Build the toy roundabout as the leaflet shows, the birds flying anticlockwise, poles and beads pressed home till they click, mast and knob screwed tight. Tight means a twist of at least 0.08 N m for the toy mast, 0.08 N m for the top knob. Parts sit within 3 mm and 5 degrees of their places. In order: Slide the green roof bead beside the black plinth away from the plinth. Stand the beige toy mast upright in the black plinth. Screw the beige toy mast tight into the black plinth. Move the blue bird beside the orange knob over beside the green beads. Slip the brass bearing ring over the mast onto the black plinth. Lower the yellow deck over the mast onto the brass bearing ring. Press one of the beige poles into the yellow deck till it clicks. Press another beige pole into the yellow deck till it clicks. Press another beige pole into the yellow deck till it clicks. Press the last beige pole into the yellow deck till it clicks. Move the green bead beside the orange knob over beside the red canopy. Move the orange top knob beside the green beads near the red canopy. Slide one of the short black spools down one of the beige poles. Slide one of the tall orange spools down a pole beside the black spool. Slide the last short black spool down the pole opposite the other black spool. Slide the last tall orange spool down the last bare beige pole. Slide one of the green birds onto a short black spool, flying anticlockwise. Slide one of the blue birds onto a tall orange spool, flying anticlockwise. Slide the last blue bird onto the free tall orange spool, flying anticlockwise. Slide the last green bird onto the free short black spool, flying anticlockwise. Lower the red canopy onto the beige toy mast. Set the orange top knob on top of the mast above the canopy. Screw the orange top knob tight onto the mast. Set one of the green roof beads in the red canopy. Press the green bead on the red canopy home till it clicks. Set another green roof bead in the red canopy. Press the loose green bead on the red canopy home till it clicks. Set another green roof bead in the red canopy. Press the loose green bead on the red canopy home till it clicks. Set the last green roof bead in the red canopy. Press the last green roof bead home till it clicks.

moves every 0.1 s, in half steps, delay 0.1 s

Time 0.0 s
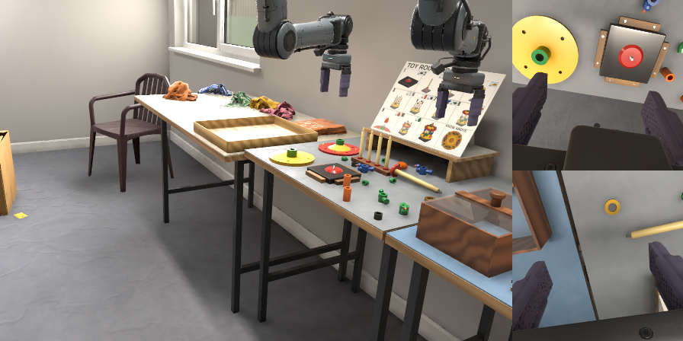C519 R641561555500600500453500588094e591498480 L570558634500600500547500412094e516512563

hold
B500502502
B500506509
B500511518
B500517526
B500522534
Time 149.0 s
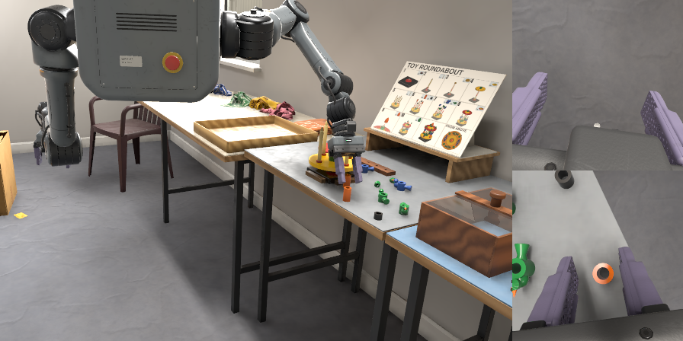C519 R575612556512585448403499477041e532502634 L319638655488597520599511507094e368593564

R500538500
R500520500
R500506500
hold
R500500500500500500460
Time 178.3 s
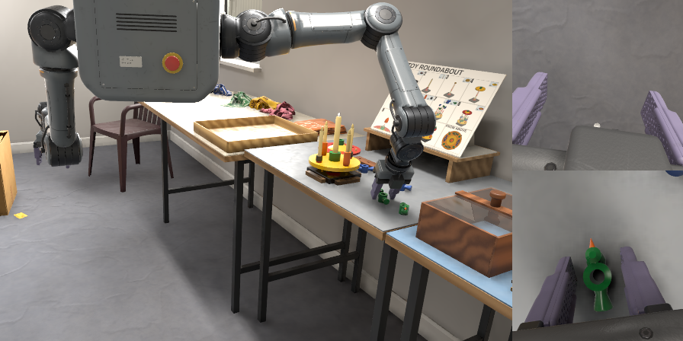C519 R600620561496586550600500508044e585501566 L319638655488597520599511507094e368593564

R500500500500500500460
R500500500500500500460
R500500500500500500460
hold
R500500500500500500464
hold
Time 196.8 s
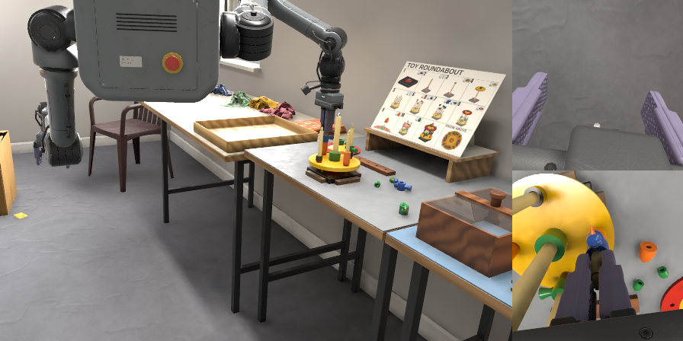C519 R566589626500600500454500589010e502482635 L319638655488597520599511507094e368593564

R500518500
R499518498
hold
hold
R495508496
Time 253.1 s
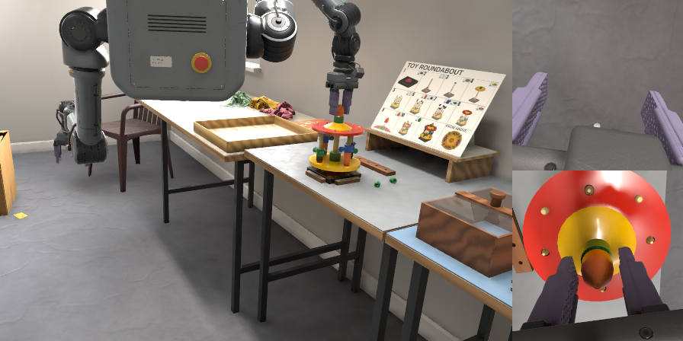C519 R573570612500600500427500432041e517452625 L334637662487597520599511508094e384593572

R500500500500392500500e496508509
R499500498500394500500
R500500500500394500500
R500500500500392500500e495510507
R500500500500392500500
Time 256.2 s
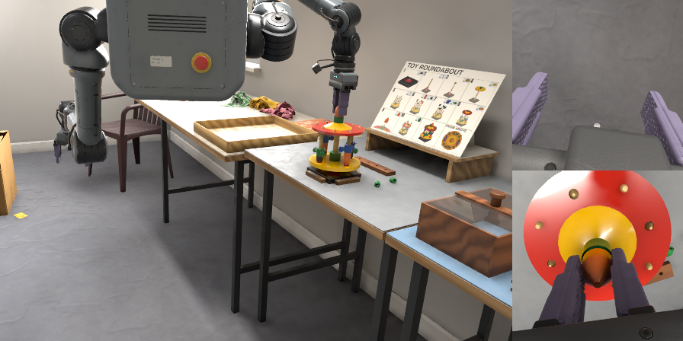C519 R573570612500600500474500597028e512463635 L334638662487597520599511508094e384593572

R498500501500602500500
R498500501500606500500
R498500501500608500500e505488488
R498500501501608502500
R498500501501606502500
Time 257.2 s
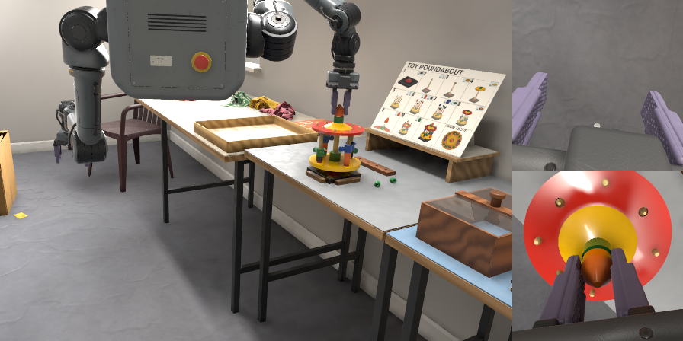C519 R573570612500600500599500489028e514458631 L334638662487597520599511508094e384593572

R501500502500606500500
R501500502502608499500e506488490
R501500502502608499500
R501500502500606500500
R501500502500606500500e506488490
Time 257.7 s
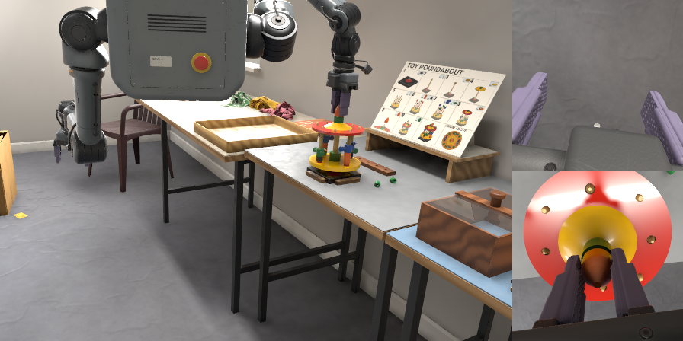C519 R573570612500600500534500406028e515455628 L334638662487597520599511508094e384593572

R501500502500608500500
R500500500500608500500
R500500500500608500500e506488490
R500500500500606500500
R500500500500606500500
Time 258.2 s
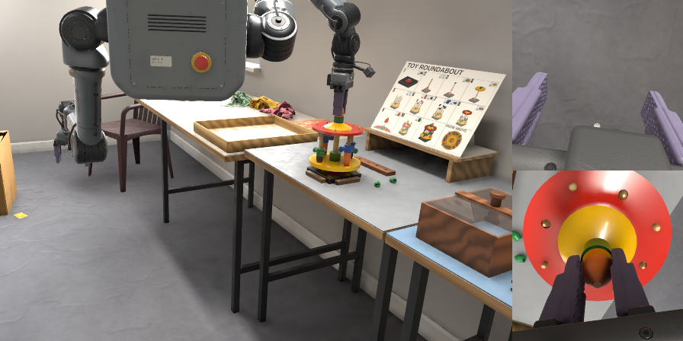C519 R573570612500600500446500416028e516452626 L334637662487597520599511508094e384593572

R500500500500608500500e507488487
R500500500500608500500
R500500500500606500500
R500500500500600500500e508490489
R500500500500562500500
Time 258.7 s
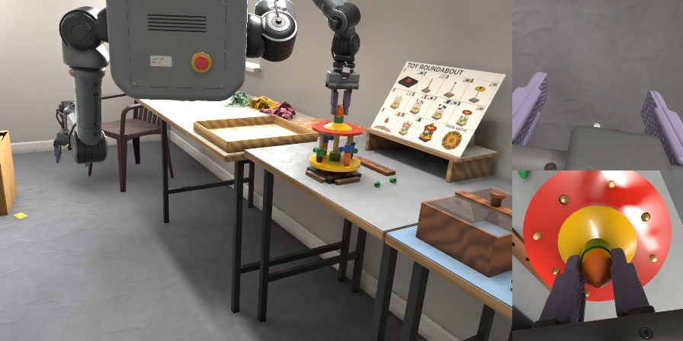C519 R573570612500600500401500510028e518449623 L334638662487597520599511508094e384593572

R500500500500522500500
hold
hold
R500500500500500500513
hold
hold
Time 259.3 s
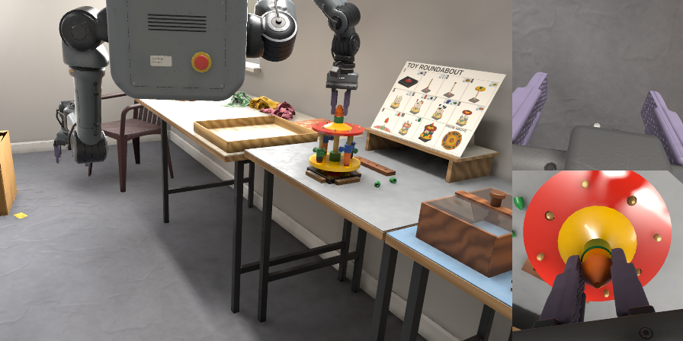C519 R573570612500600500404500529028e519448622 L334638662487597520599511508094e384593572

hold
hold
hold
R500500500500492500500
R500500500500454500500
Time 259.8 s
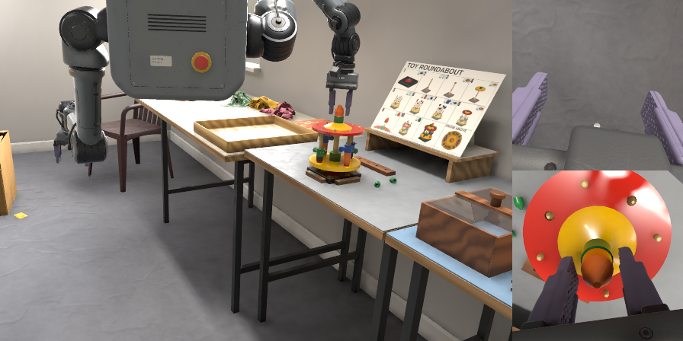C519 R573571612500600500404500527041e519448622 L334638662487597520599511508094e384593572

R500500500500414500500
R500500500500396500500e495508507
R500500500500394500500
R500500500500394500500
R500500500500394500500e496510509
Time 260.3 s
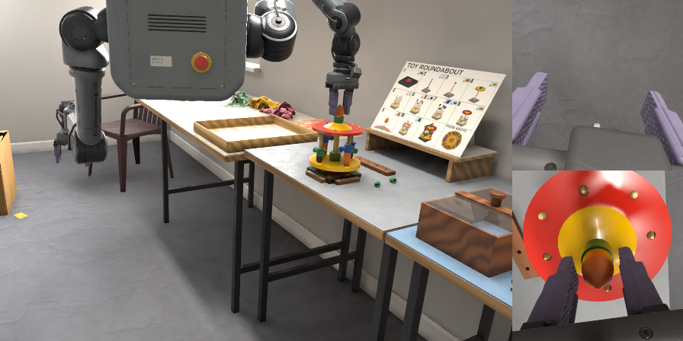C519 R573571612500600500420500439041e517451625 L334638662487597520599511508094e384593572

R500500500500392500500
R500500500500392500500
R500500500500394500500e496510509
R500500500500394500500
R500500500500392500500e495508507
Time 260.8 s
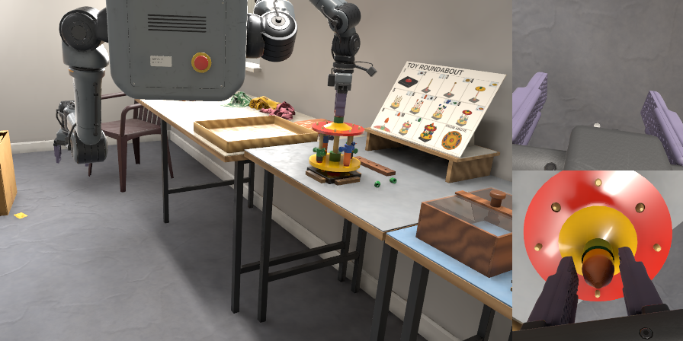C519 R573570612500600500510500400041e516454628 L334637662487597520599511508094e384593572

R500500500500392500500
R500500500500394500500
R500500500500394500500e498508508
R500500500500392500500
R500500500500392500500
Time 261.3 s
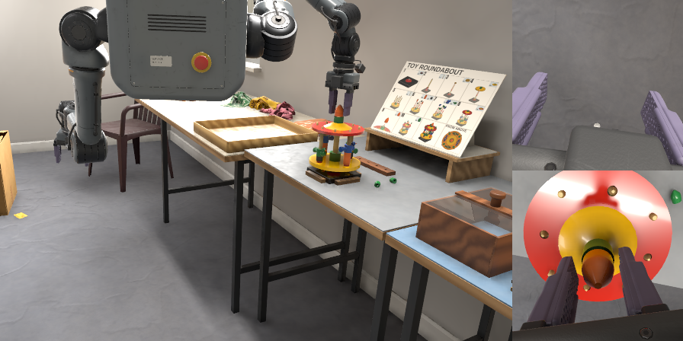C519 R573570612500600500590500456041e514457630 L334637662487597520599511508094e384593572

R500500500500394500500e497510506
R500500500500394500500
R500500500500392500500
R500500500500392500500e498510505
R500500500501394502500
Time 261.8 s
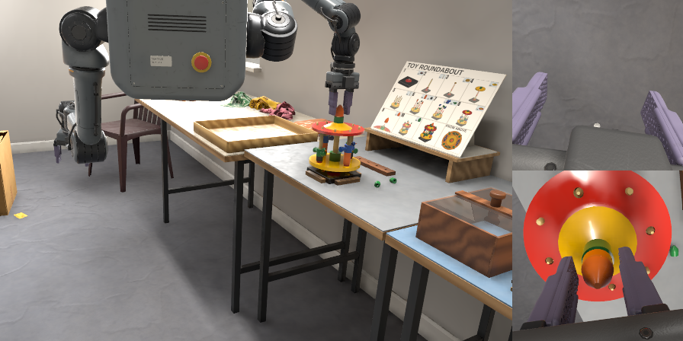C519 R573570612500600500585500553041e513460632 L334638662487597520599511508094e384593572

R500500500500394500500
R500500500500392500500e497510506
R500502500500392500500
R502500499500394500500e501508506
R500500500500400500500
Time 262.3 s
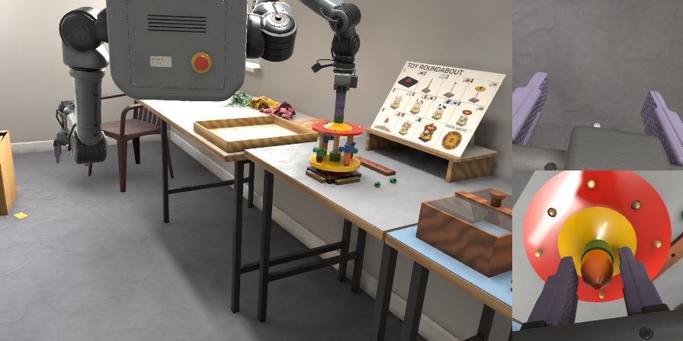C519 R573571612500600500510500600041e513462634 L334638662487597520599511508094e384593572

R498500501500438500500
hold
R500500500498496501500
R500500500498500501482
hold
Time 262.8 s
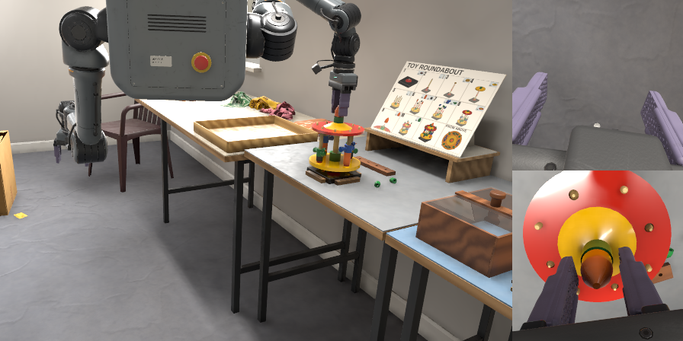C519 R573571612500600500472500596041e512464635 L334638662487597520599511508094e384593572

hold
hold
hold
R500500500
R500500500500506500500
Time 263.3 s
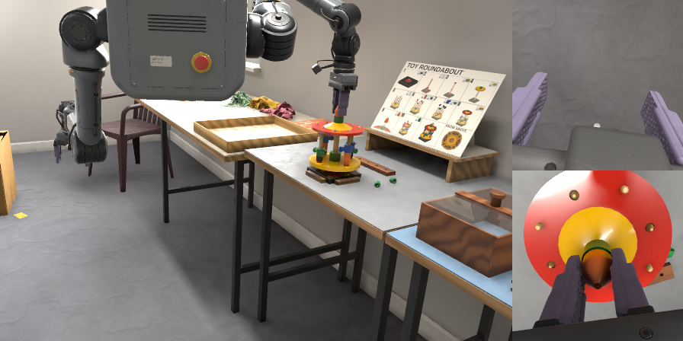C519 R573571612500600500472500596027e512464635 L334638662487597520599511508094e384593572

R500500500500544500495
R500500500500586500500e504486491
R500500500500604500500
R500500500500606500500
R500500500500606500500e502488492
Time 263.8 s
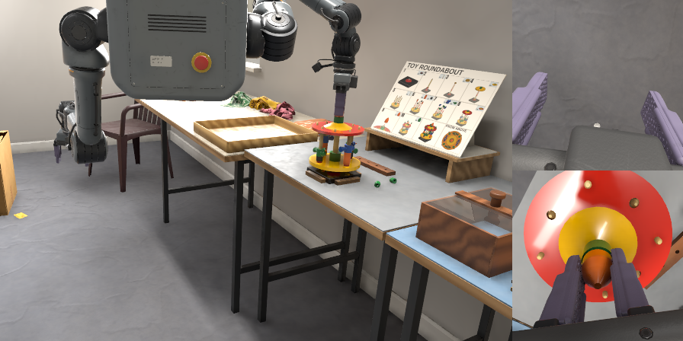C519 R573571612500600500544500590027e513462634 L334638662487597520599511508094e384593572

R500500500500608500500
R500500500500608500500
R500500500500608500500e502488492
R500500500500606500500
R500500500500606500500e502488492
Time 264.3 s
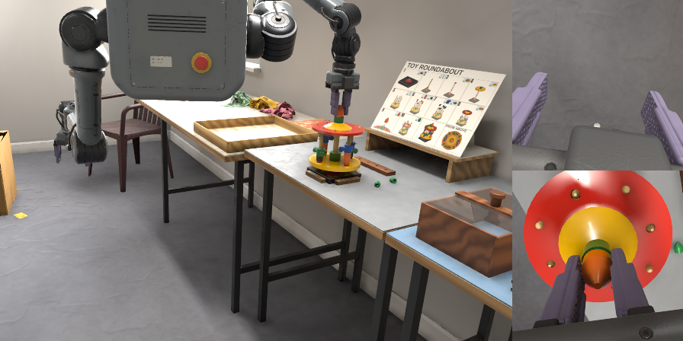C519 R573571612500600500600500510027e514459631 L334638662487597520599511508094e384593572

R500500500500608500500
R500500500500608500500e502488492
R500500500500606500500
R500500500500606500500e504488491
R500500500500608500500
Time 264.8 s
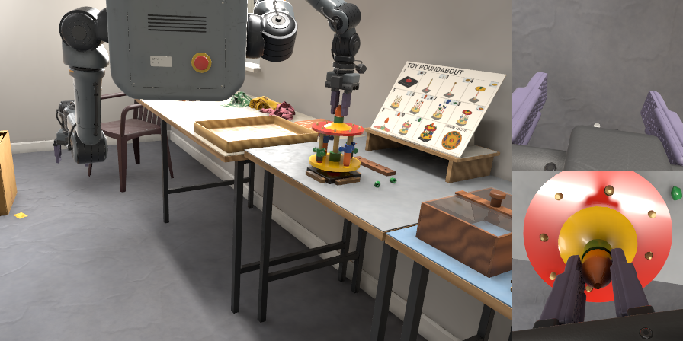C519 R573571612500600500561500421027e515456629 L334638662487597520599511508094e384593572

R500500500498608501500e504488491
R500500500500608500500
R500500500500606500500
R500500500500606500500e505488488
R500500500500608500500
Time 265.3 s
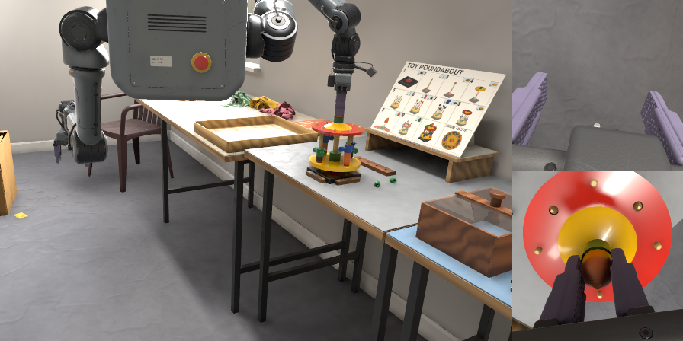C519 R573571612500600500465500406027e516453626 L334638662487597520599511508094e384593572

R500500500500608500500
R498500501500606500500e506488490
R498500501500606500500
R500500500500608500500
R500500500500608500500e507490487
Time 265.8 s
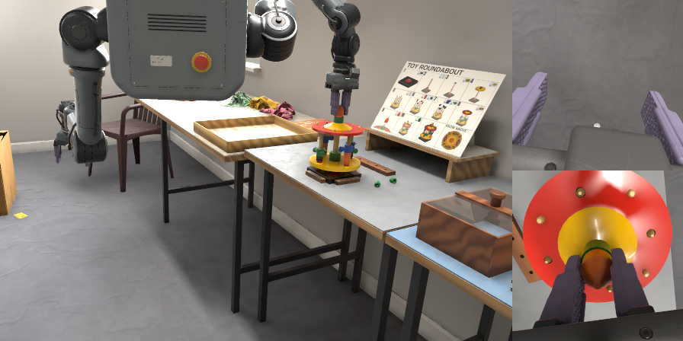C519 R573571612500600500402500481027e518450624 L334638662487597520599511508094e384593572

R500500500500600500500
R500500500500562500500
hold
hold
hold
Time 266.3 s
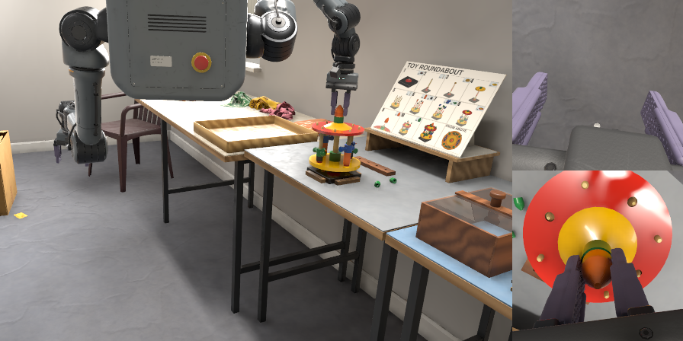C519 R573571612500600500404500528027e519449623 L334638662487597520599511508094e384593572

R500500500500500500513
hold
hold
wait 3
R500500500500476500500
R500500500500434500500
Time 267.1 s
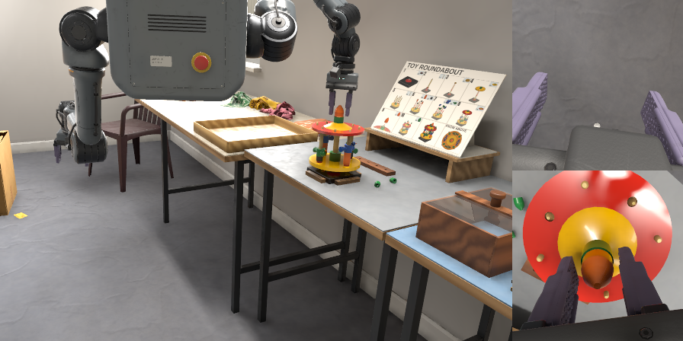C519 R573571612500600500403500526040e518449623 L334638662487597520599511508094e384593572

R501500502500404500500e497506506
R501500502500394500500
R500500500500392500500
R499500498500392500500
R500500500500392500500e497508506
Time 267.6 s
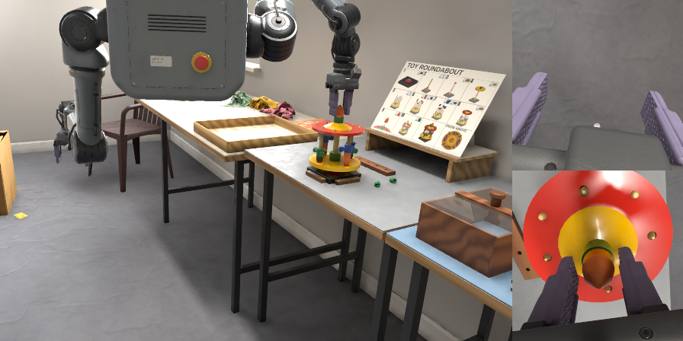C519 R573571612500600500421500439040e517452626 L334638662487597520599511508094e384593572

R500500500500392500500
R500500500500394500500
R500500500500394500500
R500500500500392500500e498508508
R500500500500392500500
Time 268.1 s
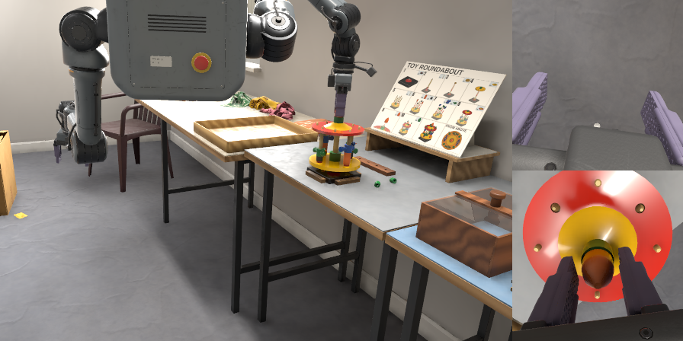C519 R573571612500600500510500400040e515455628 L334637662487597520599511508094e384593572

R500500500500394500500
R500500500500394500500e497508506
R500500500500394500500
R500500500500392500500
R500500500500392500500e497510506
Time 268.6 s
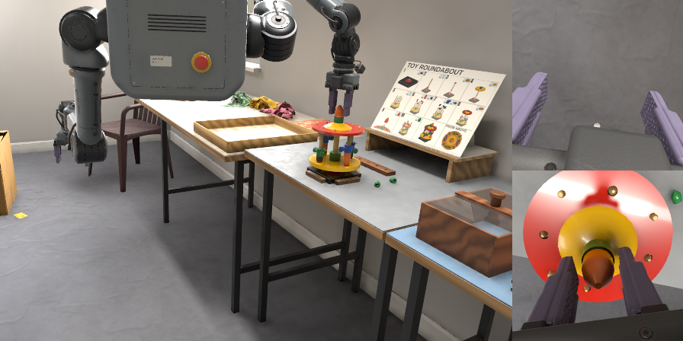C519 R573571612500600500585500447040e515457630 L334638662487597520599511508094e384593572

R500500500500392500500
R500500500500394500500
R500500500500394500500e499508507
R500500500500392500500
R500500500500392500500
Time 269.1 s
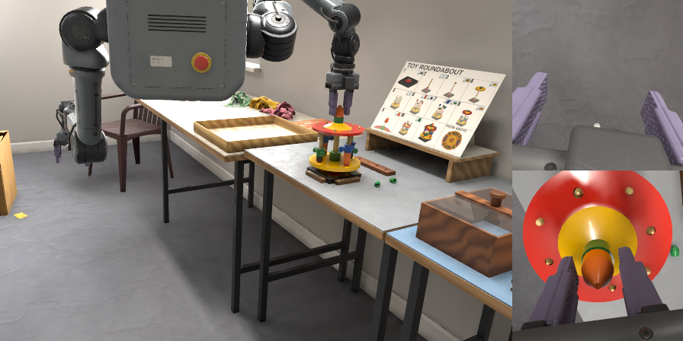C519 R573571612500600500590500544040e513460632 L334637662487597520599511508094e384593572

R500500500500394500500e498510505
R500500500498394501500
R500500500498392501500
R500500500500392500500e498508505
R500500500500418500500
